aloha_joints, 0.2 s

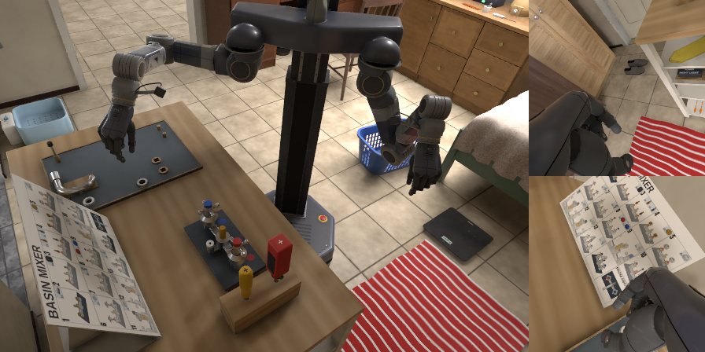R joints 93 90 -74 96 85 -69 12, 451 -474 1030, 2 0 -100, 99 -14 2, 17, tips 15 25 125, 15 69 125, 6 44 74, -10 40 66, -21 39 59. L joints 80 32 -38 130 47 -113 -5, 345 349 956, 0 0 -100, -100 0 0, 18, tips 15 -24 125, 15 -69 125, 6 -44 74, -10 -40 66, -22 -39 59. Torso joints 537. Base. Camera 1145 0 1693, -71 -8 -70, -16 99 4
[1.396, 0.563, -0.664, 2.276, 0.827, -1.976, -0.083, 0.18, 0.015, -0.024, 0.125, 0.015, -0.069, 0.125, 0.006, -0.044, 0.074, -0.010, -0.040, 0.066, -0.022, -0.039, 0.059, 1.625, 1.579, -1.290, 1.676, 1.477, -1.197, 0.209, 0.17, 0.015, 0.025, 0.125, 0.015, 0.069, 0.125, 0.006, 0.044, 0.074, -0.010, 0.040, 0.066, -0.021, 0.039, 0.059, 0.537, 0.000, 0.000, 0.000]

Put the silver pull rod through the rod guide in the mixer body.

[1.398, 0.557, -0.667, 2.276, 0.821, -1.973, -0.089, 0.18, 0.015, -0.024, 0.125, 0.015, -0.069, 0.125, 0.006, -0.043, 0.074, -0.010, -0.040, 0.066, -0.021, -0.039, 0.060, 1.686, 1.582, -1.302, 1.615, 1.445, -1.190, 0.230, 0.17, 0.015, 0.025, 0.125, 0.015, 0.069, 0.125, 0.006, 0.043, 0.074, -0.010, 0.040, 0.066, -0.021, 0.039, 0.059, 0.538, 0.000, 0.000, 0.000]
